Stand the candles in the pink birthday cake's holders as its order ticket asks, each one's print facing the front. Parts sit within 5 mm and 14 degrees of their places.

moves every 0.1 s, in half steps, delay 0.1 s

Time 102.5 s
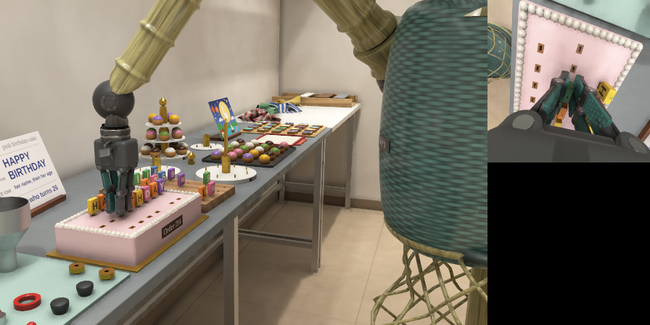C514 R430588512500600500406500534011e508437519

hold
hold
R501498499500498500523
hold
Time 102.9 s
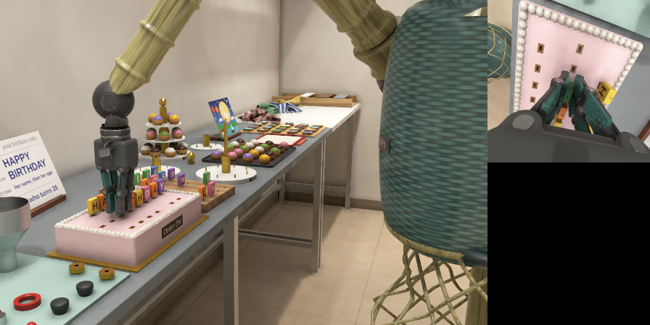C514 R430588512500600500406500534011e508437519

hold
R499500499
hold
hold
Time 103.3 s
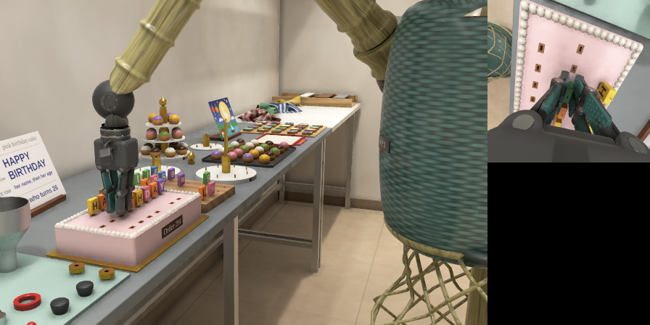C514 R430588512500600500406500533012e508437519

hold
hold
R501498501
R501486501
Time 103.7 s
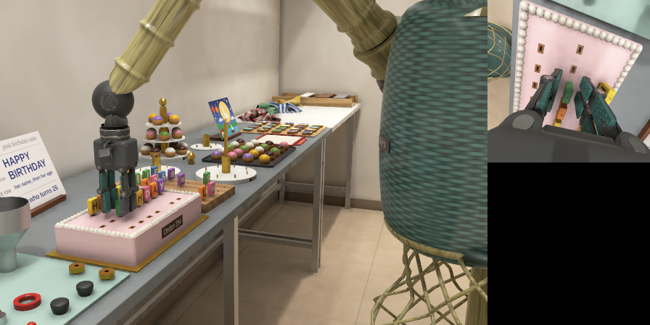C514 R430588512500600500406500533035e508437519

R500470503500502500500
R498450521
R496442547
R491462579e503474559
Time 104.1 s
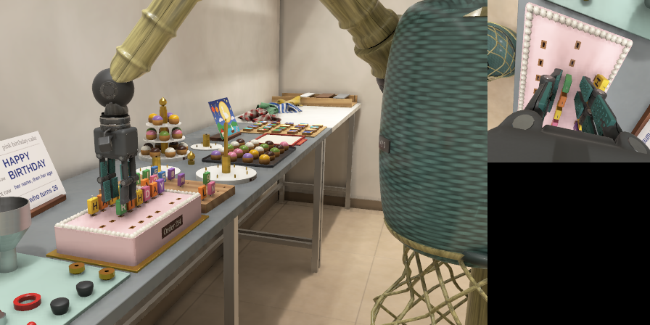C514 R430582513500600500406500534035e511433520

R485488602499502499500e487488572
R484502612e480498573
R484504612e481502572
R485502610503502500500e483504571
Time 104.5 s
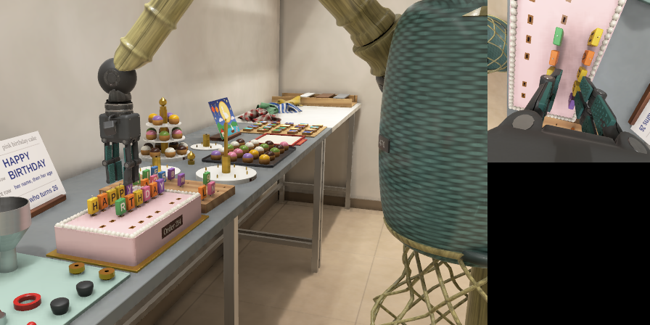C514 R427577537500600499406501535035e510430534

R485502610e484506569
R484502612500502500500e487506569
R484504612e487508569
R487504612e488512568
